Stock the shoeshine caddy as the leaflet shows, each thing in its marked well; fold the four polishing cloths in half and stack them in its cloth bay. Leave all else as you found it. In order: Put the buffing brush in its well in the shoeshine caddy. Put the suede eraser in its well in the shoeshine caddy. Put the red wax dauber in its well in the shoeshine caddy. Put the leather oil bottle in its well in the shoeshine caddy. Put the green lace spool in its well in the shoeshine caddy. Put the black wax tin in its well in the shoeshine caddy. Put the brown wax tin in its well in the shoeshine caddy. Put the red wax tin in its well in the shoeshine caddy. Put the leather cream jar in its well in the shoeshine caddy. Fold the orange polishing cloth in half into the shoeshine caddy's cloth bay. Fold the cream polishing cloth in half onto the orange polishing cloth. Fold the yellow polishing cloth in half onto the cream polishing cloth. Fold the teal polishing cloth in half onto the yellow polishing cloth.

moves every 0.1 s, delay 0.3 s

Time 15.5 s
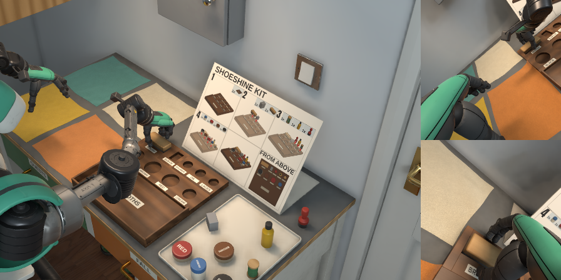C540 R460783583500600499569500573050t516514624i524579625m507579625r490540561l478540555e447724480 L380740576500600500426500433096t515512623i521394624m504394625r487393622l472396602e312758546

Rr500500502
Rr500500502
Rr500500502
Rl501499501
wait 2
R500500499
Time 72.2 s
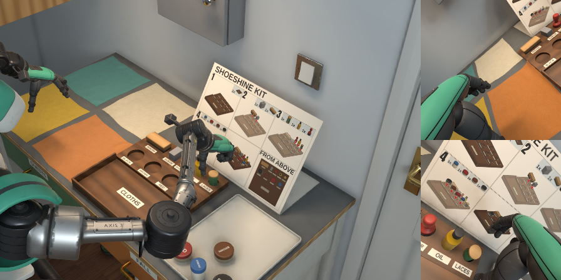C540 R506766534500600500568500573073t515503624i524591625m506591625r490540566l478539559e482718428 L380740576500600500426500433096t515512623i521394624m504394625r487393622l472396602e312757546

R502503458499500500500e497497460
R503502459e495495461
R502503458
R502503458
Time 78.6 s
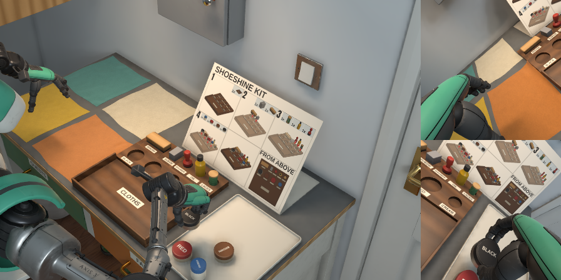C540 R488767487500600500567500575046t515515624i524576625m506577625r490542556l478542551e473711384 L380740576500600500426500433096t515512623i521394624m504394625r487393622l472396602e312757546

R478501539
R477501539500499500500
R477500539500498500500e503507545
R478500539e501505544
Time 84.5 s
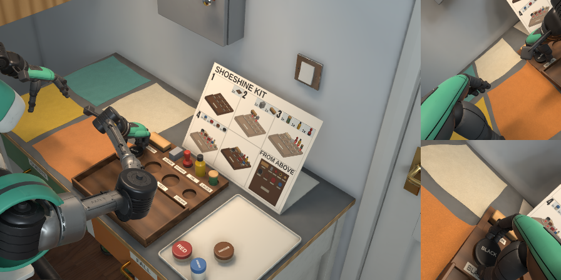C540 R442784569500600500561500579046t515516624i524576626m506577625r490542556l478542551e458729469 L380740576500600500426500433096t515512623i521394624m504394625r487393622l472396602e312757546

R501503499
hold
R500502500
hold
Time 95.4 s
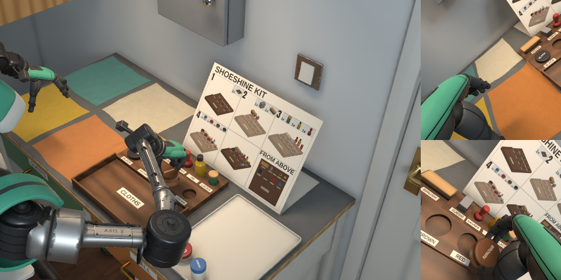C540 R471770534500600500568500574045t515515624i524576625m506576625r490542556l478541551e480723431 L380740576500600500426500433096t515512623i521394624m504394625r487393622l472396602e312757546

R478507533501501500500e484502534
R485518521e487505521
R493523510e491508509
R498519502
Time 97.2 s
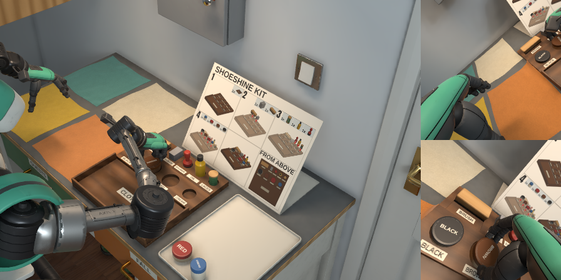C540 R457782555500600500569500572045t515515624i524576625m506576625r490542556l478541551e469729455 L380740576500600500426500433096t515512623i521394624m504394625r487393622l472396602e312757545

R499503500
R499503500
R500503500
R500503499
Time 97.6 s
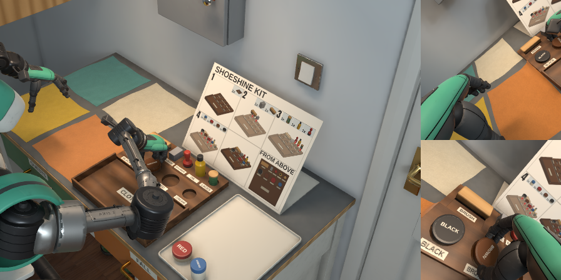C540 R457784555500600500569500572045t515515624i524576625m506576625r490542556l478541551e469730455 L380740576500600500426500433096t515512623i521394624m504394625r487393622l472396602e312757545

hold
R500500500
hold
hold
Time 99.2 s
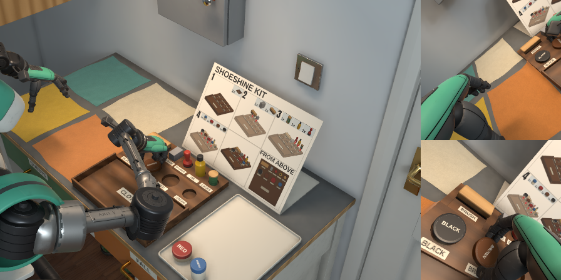C540 R457785555500600500569500572051t515513624i525579626m506579625r490542556l478541551e468731455 L380740576500600500426500433096t515512623i521394624m504394625r487393622l472396602e312757545

Ri499504500r500499504l501499506
Rt500499500m500501500r500500503
Rr500500502l501499504
Rr500500502
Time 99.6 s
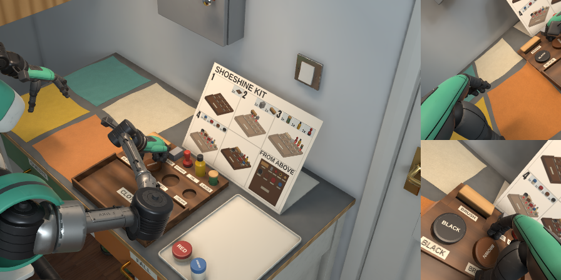C540 R457785554500600500569500572066t515507625i524587626m506587625r490540560l478540554e468731455 L380740576500600500426500433096t515512623i521394624m504394625r487393622l472396602e312757545

Rr500500502
Rr500500502
R500499500t500497500i500503500m500503500r500500502
R500496500
R499491499r500500501
R499484499
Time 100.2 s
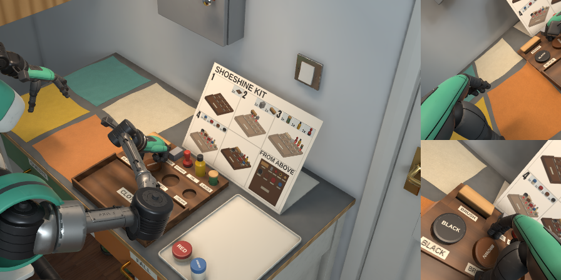C540 R457785554500600500569500572067t515506625i523588626m506587625r490540565l479539559e468731455 L380740576500600500426500433096t515512623i521394624m504394625r487393622l472396602e312757545

R499477497
R501473489
R504473479500499500500
R509482469500497500500
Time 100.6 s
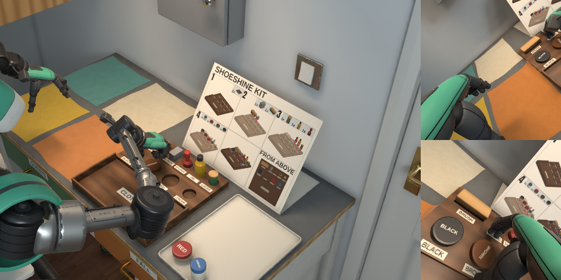C540 R457780554500600500569500572072t515503625i524590626m506590625r490540566l479539559e469729455 L380740576500600500426500433096t515512623i521394624m504394625r487393622l472396602e312757545

R513493462499496500500e517494462
R515499459499496500500e516495458
R515500459500496500500e513496456
R514501460500497501500e510496455
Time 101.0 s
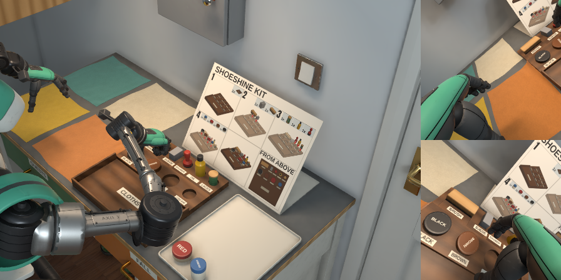C540 R460771544500600500567499574072t515503625i524590626m506590625r490540566l479539559e474726447 L380740576500600500426500433096t515512623i521394624m504394625r487393622l472396602e312757545

R514500460499497501500
R514501459499496500500
R515501459499496500500
R515500460500496500500
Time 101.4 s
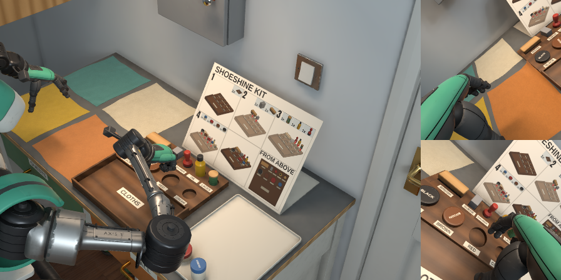C540 R467771524500600500563499578072t515503625i524590626m506590625r490540566l479539559e480724424 L380740576500600500426500433096t515512623i521394624m504394625r487393622l472396602e312757545

R515500460500496500500
R514501460499497500500
R514501460499497501500
R514500460500496501500
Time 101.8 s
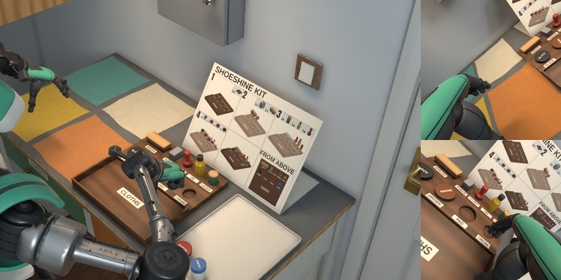C540 R472771509501600501558499581072t515503625i524590626m506590625r490540566l479539559e480721408 L380740576500600500426500433096t515512623i521394624m504394625r487393622l472396602e312757545

R515499460500496500500
R515501460499497500500
R514503461499497500500
R511514467500497500500
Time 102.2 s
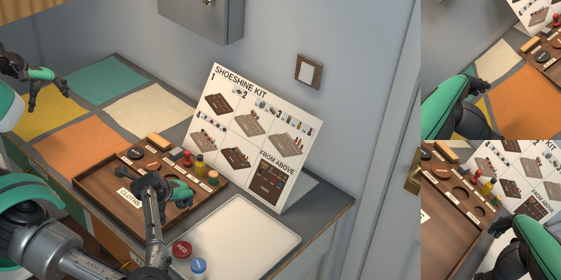C540 R479771492500600500554499584072t515503625i523590626m506590625r490540566l479539559e475715388 L380740576500600500426500433096t515512623i521394624m504394625r487393622l472396602e312757545

R507525475500498501500
R504528486
R501525495
R499518499
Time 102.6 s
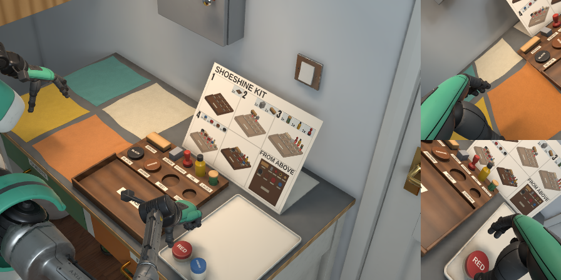C540 R484775476500600500550500587072t515503625i523590626m506590625r490540566l479539559e466707373 L380740576500600500426500433096t515512623i521394624m504394625r487393622l472396602e312757545

R498511499
R499505500
hold
R500500500
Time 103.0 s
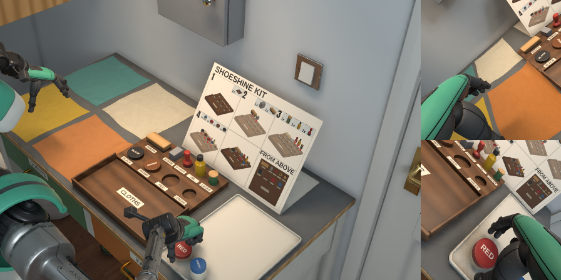C540 R484785474500600500550500587072t515503625i523590626m506590625r490540566l479539559e465708372 L380740576500600500426500433096t515512623i521394624m504394625r487393622l472396602e312757545

hold
Rt500502500i500499500m500497500
Rt500504500i500496500m500495500
Rt500504500m500495500
Rt500504500i500496500m500495500
Rt500504500i500496500m500495500
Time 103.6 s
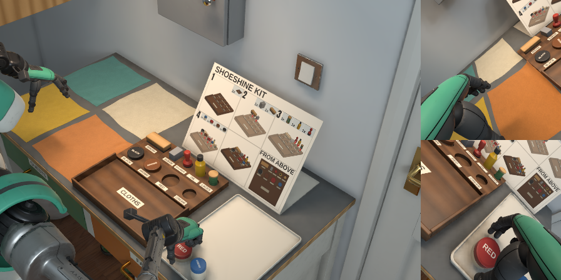C540 R484786474500600500550500587072t515503625i523590626m506590625r490540566l479539559e465708372 L380740576500600500426500433096t515512623i521394624m504394625r487393622l472396602e312757545

Rt500504500i500496500m500495500
Rt500504500i500496500m500495500
Rt500504500i500496500m500495500
Rt500504500i500495500m500495500
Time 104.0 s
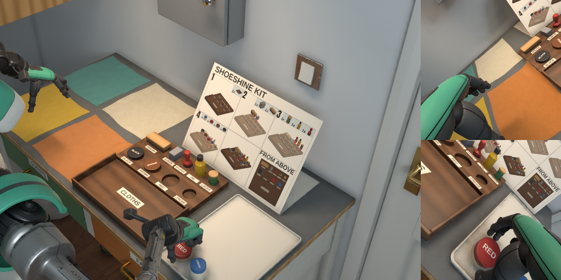C540 R484786474500600500550500587061t515508625i523585626m506583626r490540566l479539559e465708372 L380740576500600500426500433096t515512623i521394624m504394625r487393622l472396602e312757545

Rt500504500i500495500m500495500
Rt500499500i500495500m500499500
Rt500499500i500494500
Ri500494500
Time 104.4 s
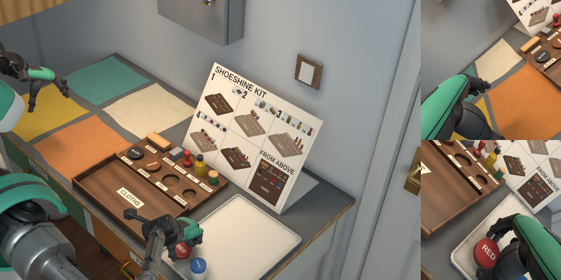C540 R484786474500600500550500587051t515513625i523580626m506578626r490540566l479539559e465708372 L380740576500600500426500433096t515512623i521394624m504394625r487393622l472396602e312757545

Rt500502500i500499500m500499500
Rt501511499i500497499m500495499r500500499l500500499
Rt501521497i499493498m500491497r500500497l500500498
Rt502525495i499489497m500488496l501500497
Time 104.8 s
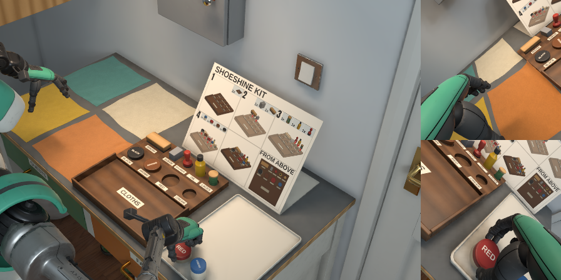C540 R484786474500600500550500587049t515511625i524574626m506577626r490540566l479539559e466708372 L380740576500600500426500433096t515512623i521394624m504394625r487393622l472396602e312757545

Rt501523496r500500497
Rt502524496i499487498m499487497r500500497l501501497
hold
Rr500500497l500500498
R500499500r500501497l500500498
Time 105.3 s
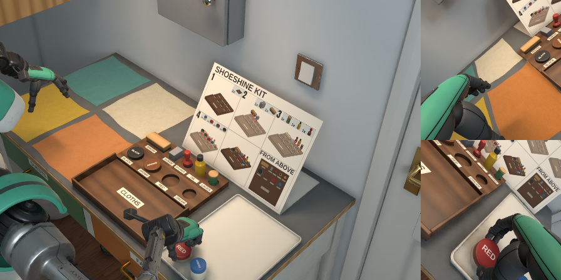C540 R484786474500600500550500587045t515514624i524574625m506575625r490540563l479539557e465708372 L380740576500600500426500433096t515512623i521394624m504394625r487393622l472396602e312757545

R500495500
R500490500
R501481501t501525495r500501498l500501498
R501473503
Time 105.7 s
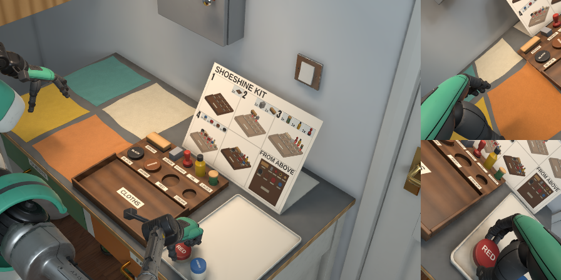C540 R484786474500600500550500587045t515514624i524574626m506575625r490540559l479540554e466708372 L380740576500600500426500433096t515512623i521394624m504394625r487393622l472396602e312757545

R499470510
R496473519500502500500r499501499l500501499
R494483530500503500500
R493494537500504500500e522517533
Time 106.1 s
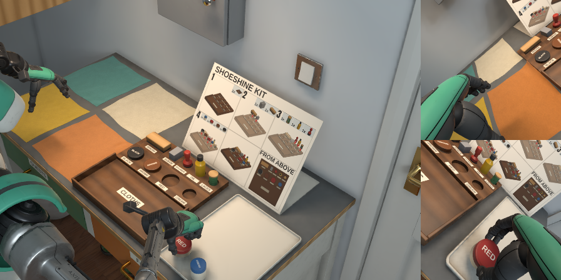C540 R485778474500600500550500587045t515514624i524574626m506575625r490541557l478541552e465706371 L380740576500600500426500433096t515512623i521394624m504394625r487393622l472396602e312757545

R493499540500504500500e523516539
R493499540500504499500
R492500539500504499500
R492499540501504500500
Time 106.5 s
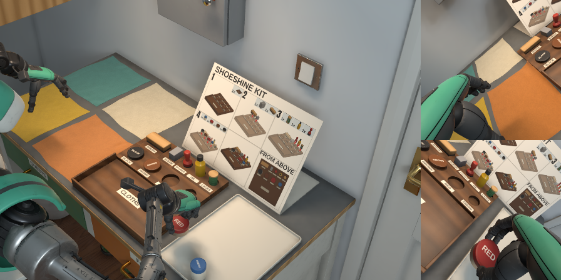C540 R482771486500600500553500585045t515514624i524574626m506575625r490542556l478542551e471711380 L380740576500600500426500433096t515512623i521394624m504394625r487393622l472396602e312757545

R492499540501504500500
R492499539500504500500
R491499539500504500500
R492499540500504499500e502507544
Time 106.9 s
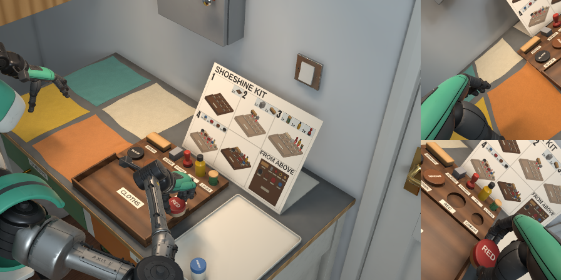C540 R479771503500600500558500581045t515514624i524574626m506575625r490542556l478542551e479718398 L380740576500600500426500433096t515512623i521394624m504394625r487393622l472396602e312757546

R492500540501504499500e500504544
R492500539501504500500
R492502538500504500500
R493504536500504499500
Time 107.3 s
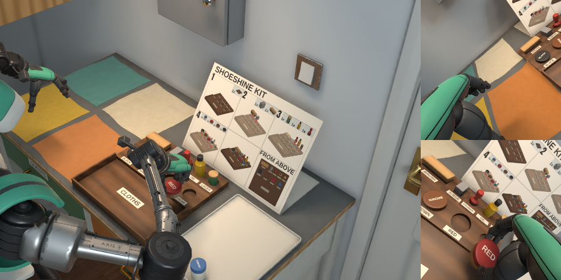C540 R475770523500600499564500577045t515514624i524574626m506575625r490542556l478542551e481723423 L380740576500600500426500433096t515512623i521394624m504394625r487393622l472396602e312757545

R495514525
R497522513501501500500
R499520504
R500513500
